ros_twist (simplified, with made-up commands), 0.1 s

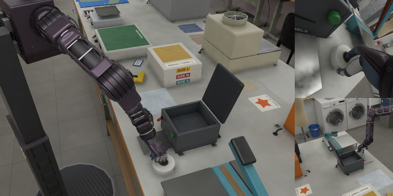R 243 -504 24, -16 -2 -99, 36 -93 -5, 15, tips 13 20 105, 13 59 106, 5 37 63, -8 34 56, -18 33 50. Camera -199 -997 853, 49 62 -61, 78 -62 0

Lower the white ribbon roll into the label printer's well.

twist: {linear: {x: 0.000, y: 0.000, z: 0.000}, angular: {x: 0.00, y: 0.00, z: 0.00}}
gripper: {position: 0.000}
thumb: {thumb_x: 0.000, thumb_y: 0.018, thumb_z: -0.005}
index: {index_x: 0.005, index_y: -0.028, index_z: -0.005}
middle: {middle_x: 0.000, middle_y: 0.000, middle_z: -0.010}
ring: {ring_x: 0.000, ring_y: 0.000, ring_z: -0.010}
little: {little_x: 0.004, little_y: 0.000, little_z: -0.010}
